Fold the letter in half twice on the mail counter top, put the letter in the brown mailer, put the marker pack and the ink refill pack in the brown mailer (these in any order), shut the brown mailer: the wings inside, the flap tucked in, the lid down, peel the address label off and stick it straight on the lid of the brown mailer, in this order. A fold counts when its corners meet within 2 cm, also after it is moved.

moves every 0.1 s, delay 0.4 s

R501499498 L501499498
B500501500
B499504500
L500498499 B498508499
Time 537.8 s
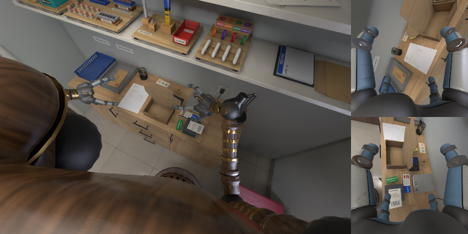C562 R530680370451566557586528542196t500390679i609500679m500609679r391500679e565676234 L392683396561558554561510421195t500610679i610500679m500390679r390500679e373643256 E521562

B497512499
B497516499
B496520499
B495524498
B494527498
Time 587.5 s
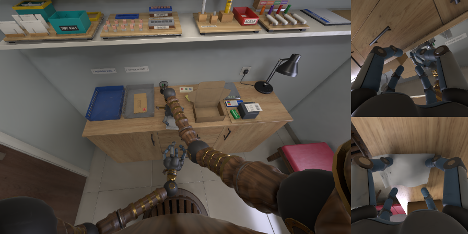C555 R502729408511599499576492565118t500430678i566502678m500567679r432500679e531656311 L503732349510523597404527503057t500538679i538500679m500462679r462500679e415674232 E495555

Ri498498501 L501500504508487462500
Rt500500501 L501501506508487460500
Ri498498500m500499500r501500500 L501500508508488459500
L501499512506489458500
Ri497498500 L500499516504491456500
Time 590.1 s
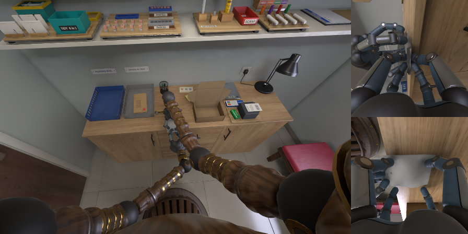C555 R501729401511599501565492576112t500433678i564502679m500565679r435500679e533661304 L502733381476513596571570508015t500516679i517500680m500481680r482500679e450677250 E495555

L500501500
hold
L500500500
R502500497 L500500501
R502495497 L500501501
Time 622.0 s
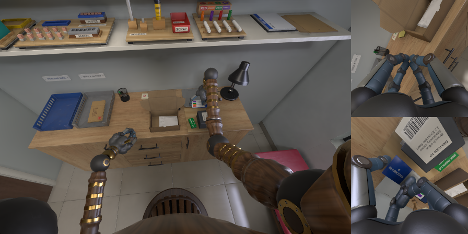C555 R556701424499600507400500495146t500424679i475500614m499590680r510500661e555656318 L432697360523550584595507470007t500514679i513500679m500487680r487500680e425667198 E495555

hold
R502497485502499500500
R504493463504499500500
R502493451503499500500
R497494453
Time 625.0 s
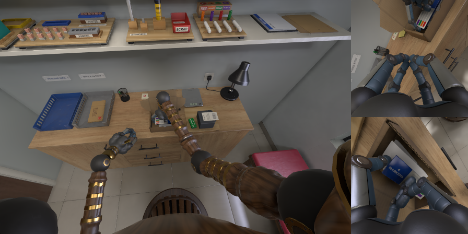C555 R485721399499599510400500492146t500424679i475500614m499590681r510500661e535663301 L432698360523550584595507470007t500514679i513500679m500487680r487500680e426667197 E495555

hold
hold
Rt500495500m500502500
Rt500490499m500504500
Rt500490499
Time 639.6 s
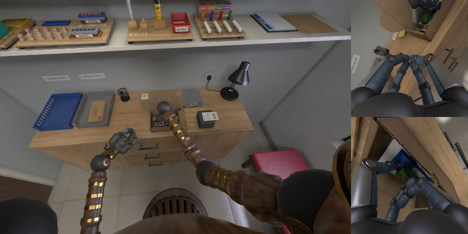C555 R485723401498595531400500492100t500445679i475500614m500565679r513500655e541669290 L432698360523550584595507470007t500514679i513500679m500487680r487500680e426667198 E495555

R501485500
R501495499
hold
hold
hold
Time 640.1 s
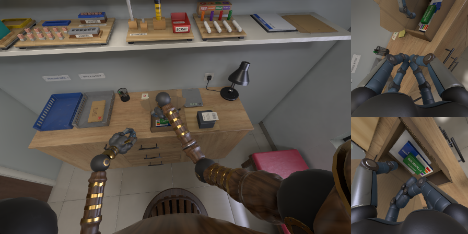C555 R485704401497595531400500492100t500445679i475500614m500565679r513500655e540667294 L432698360523550584595507470007t500514679i513500679m500487680r487500680e426667198 E495555

R501490500497510509500t500505500i541500561m500494500r473500524e496499501
R503480500495521517500t500511500i542500565m500489500
R504476501494525520500t500512500i539500556m500488500r481500516
R504477500493525520500t500512500i518500521m500488500r500499501
R504478500493525520500t500512500i503500505m500487500
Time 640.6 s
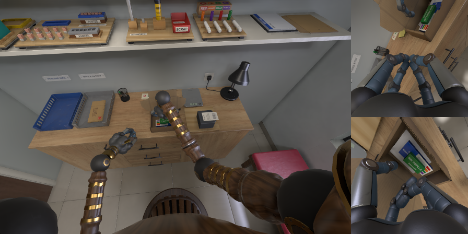C555 R485703401498595531400500492100t500445679i475500614m500565679r513500655e539667294 L432698360523550584595507470007t500514679i513500679m500487680r487500680e426667198 E495555

R504478500493524520500t500512500i498500501m500488500
R503478500494524520500t500512500m500487500
R503477500494524520500t500512500m500487500
R503478499494524520500t500512500m500487500
R503478499493525520500t500512500m500487500
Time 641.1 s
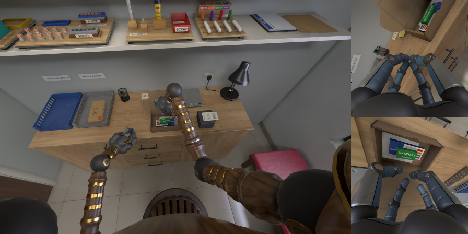C555 R486690401474593526416465541063t500464679i514500679m500547679r488500679e539667294 L432697360523550584595507470007t500514679i513500679m500487680r487500680e426667198 E495555

R503478499493525520500m500487499
R503478499494524520500t500506499m500486499
R503478499494524519500m500486499
R503478499494525520500t500503499i496500498m500497498r504500498
R502478499494525520500t500509496i488500493m500493494r512500494
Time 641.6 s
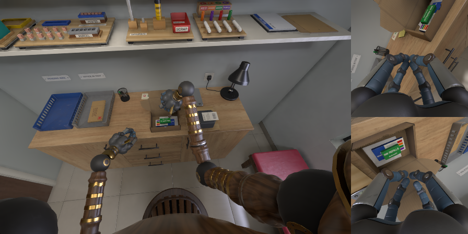C555 R486678401454583533462448577026t500483679i512500679m500528680r488500679e541669290 L432697360523550584595507470007t500514679i513500679m500487680r487500680e426667198 E495555

R502479499494525520500t500501500i500499500m500497500r499500500
R501478499494524520500t500501499i498499499m500496500r502499499
R502479499494524520500t500501499r502499499
R502479499494525520500t500501500i501499501m500499501r499499501
R502480500494525520500t500501500i499500500m500499500r501500500
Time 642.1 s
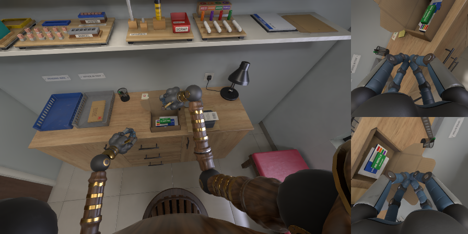C555 R487665402445568549521455587008t500488678i509501678m500515676r491501677e544672282 L432697360523550584595507470007t500514679i513500679m500487680r487500680e425667198 E495555

R501482502494525520500t500503498i497500498m500496498r503500498
R500485506495524519500t500501500i501500500m500497500r499500500 L503499501
R499487516496518514500t500501500m500498500 L515501509501502499500
R498490527498510508500 L528503518501504498500
R497499541499505503500e475489524 L539504525501506498500
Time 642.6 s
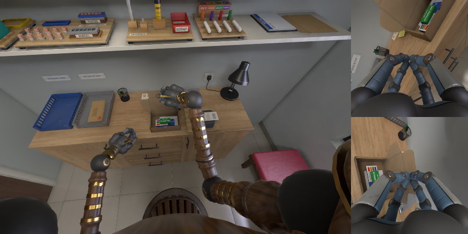C555 R487654403449555567571482568009t500487679i511500679m500515679r489500679e547674275 L432697360523550584595507470007t500514679i513500679m500487680r487500680e425667198 E495555

R497505548 L544505529502507497500
R497505538 L547506530502507497500
R500502522 L546505529502507497500
R501500508 L547504528502507497500
L545505526501506497500
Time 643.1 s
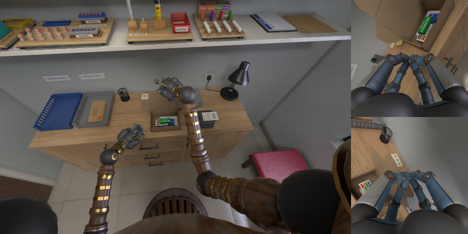C555 R486650416457550575587500550008t500487679i512500679m500514680r488500679e541672280 L443699368528548583593505465007t500513679i513500679m500487680r487500680e427670206 E495555

L534509520501505497500
L521514513501503498500
L509519505
L502520500500501500500
L500513498
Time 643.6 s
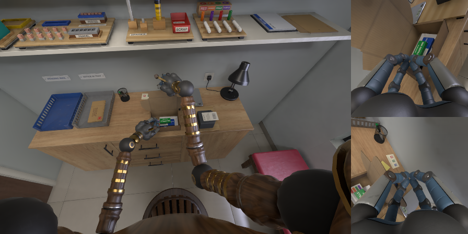C555 R485651427457550575587500550008t500487679i512500679m500514679r488500679e535669287 L468702384542544580588501453007t500513679i513500679m500487680r487500680e431675223 E495555

L501511498
Lr492500503
Lr488501504
Lr484500506
Lr481501508
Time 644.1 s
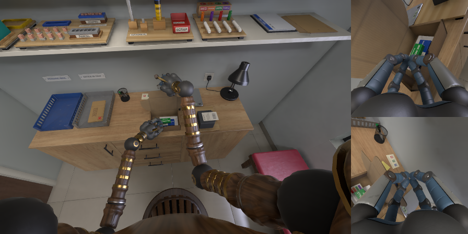C555 R485651428457550575587500550008t500487679i512500679m500514679r488500679e535669287 L474710388545542579587500450010t500514680i513500679m501485680r496500676e433676229 E495555

R501500498 Lr478501510
R501507491 Lr476501511
R502514484 Lr474501512
R503516476 Lr471501513
R503516472 Lr469501513
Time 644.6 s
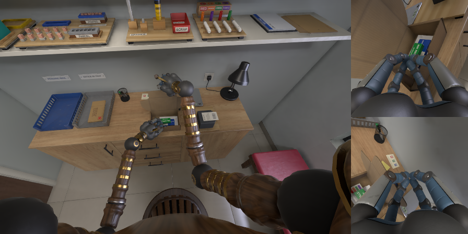C555 R485652428457550575587500550008t500487679i512500679m500514679r488500679e535669287 L474710388545543579587500450010t500515680i514500680m501485681r499499672e433676229 E495555

R503520474 Lr467501514
R503528478 Lr465501514
R504536483r491499506 Lr464502514
R505549489r489498507 Lr463502513
R503550501r488498507 Lr463502512
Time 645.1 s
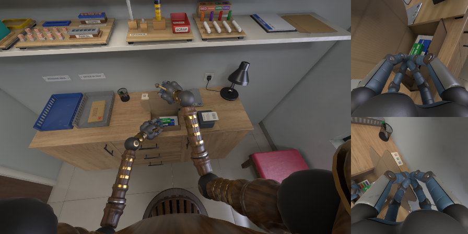C554 R486658417457550575587500550008t500487679i513500679m501514680r493501676e542673278 L474710388545543579587500450011t500515680i514500680m500484681r498500674e433676229 E495555

R501538507r487500507 L500509500r462502512
R500529509r487500507 Lr461502513
R500520510500500500500r487500506 Lr459501513
R500510507 Lr458501513
Rr492501503 Lr457501513
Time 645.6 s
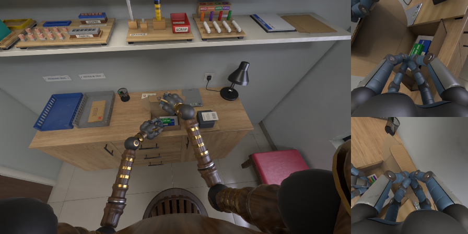C554 R487676411457550575587500550010t500485680i513500679m500515680r493499677e553676267 L474709388545543579587500450011t500515680i513500679m500485681r494500676e433676230 E495555

Lr457501513
R501497499r494502502 Lr456501513
R502481491r495502502 Lr456501513
R504464483 Lr455501513
R510463485501496501500r499502501 Lr455500512
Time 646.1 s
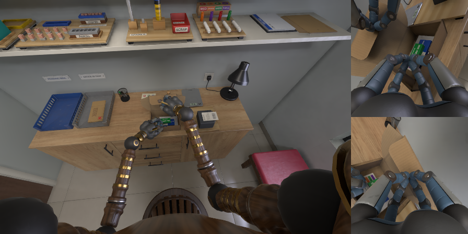C554 R487683414457550575586500550007t500487679i513500679m500513679r485499680e553676268 L474709389544543578587500451010t500515680i512500679m500485680r493500677e433676230 E495555

R517473493502492503500r501502500
R526493502503487504500r502501499 Lr456500511
R534510508503484505500r503500498
R539518510504482506500r502500499 Lr457500510
R542521511505480507500r501501499
